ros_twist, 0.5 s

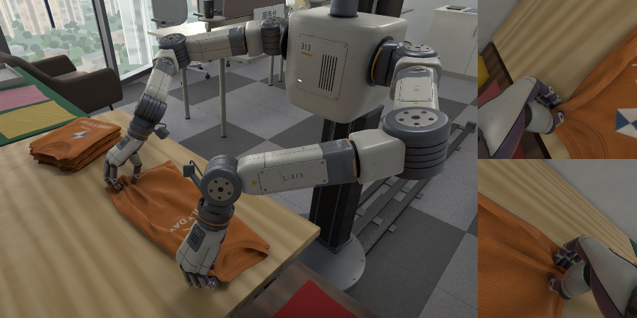R 642 -236 815, 2 0 -100, 100 -5 2, 26, tips 16 32 122, 21 71 125, 4 74 125, -12 73 122, -28 75 109. L 653 165 831, -34 2 -94, -94 5 34, 2, tips 16 -43 122, 21 -60 125, 4 -60 124, -12 -57 122, -27 -58 109. Base. Camera 897 537 1387, -55 -63 -55, -75 66 0

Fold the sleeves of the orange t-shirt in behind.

right_twist: {linear: {x: -0.009, y: 0.000, z: 0.000}, angular: {x: 0.00, y: 0.00, z: 0.00}}
right_gripper: {position: 0.000}
right_thumb: {thumb_x: 0.001, thumb_y: 0.011, thumb_z: -0.001}
right_index: {index_x: 0.000, index_y: -0.012, index_z: -0.001}
right_middle: {middle_x: 0.000, middle_y: -0.012, middle_z: 0.000}
right_ring: {ring_x: 0.000, ring_y: -0.013, ring_z: 0.000}
right_little: {little_x: 0.000, little_y: -0.013, little_z: 0.000}
left_twist: {linear: {x: 0.000, y: 0.000, z: 0.000}, angular: {x: 0.00, y: 0.00, z: 0.00}}
left_gripper: {position: 0.000}
left_thumb: {thumb_x: 0.000, thumb_y: 0.000, thumb_z: 0.000}
left_index: {index_x: 0.000, index_y: 0.000, index_z: 0.000}
left_middle: {middle_x: 0.000, middle_y: 0.000, middle_z: 0.000}
left_ring: {ring_x: 0.000, ring_y: 0.000, ring_z: 0.000}
left_little: {little_x: 0.000, little_y: 0.000, little_z: 0.000}
cmd_vel: {linear: {x: 0.000, y: 0.000}, angular: {z: 0.000}}
